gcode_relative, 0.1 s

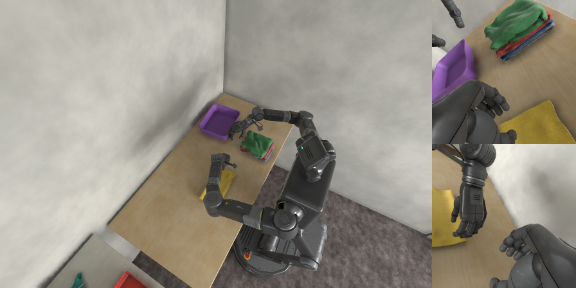R 457 -269 211, 12 12 -99, 70 70 17, 45, tips 15 17 124, 21 76 125, 4 76 125, -13 77 122, -27 79 109. L 450 -107 88, 0 5 -100, -8 100 5, 32, tips 15 -23 124, 21 -70 126, 4 -71 125, -12 -71 122, -27 -73 109. Base. Camera 122 613 1383, 29 -53 -80, -87 -49 0

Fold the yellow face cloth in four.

T1 G91 G1 X0.3 Y-0.1 Z-0.2 A0.0 B0.0 C0.0 S44.8
T2 G91 G1 X-0.7 Y-0.5 Z-2.6 A0.0 B0.0 C0.0 S32.4
T2 M100 (thumb) 0.3 1.1 0.3
T2 M100 (index) 0.0 -1.0 0.0
T2 M100 (middle) 0.0 -1.0 0.0
T2 M100 (ring) 0.0 -1.5 0.0
T2 M100 (little) 0.0 -1.4 0.0
